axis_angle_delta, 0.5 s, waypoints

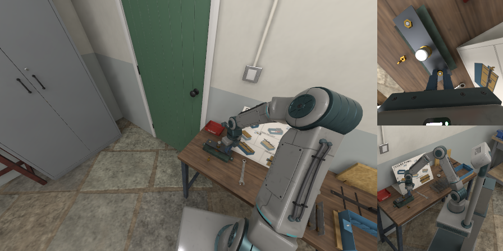R 522 19 69, 0 0 -100, 65 -76 0, 12. Base. Camera 6 166 711, 72 14 -67, 19 -98 0

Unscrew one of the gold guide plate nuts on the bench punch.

position: 0.0 0.0 0.0; rotation: 0.01 0.00 1.00 62.6; gripper: 0.0
base: 0.0 0.0 0.1
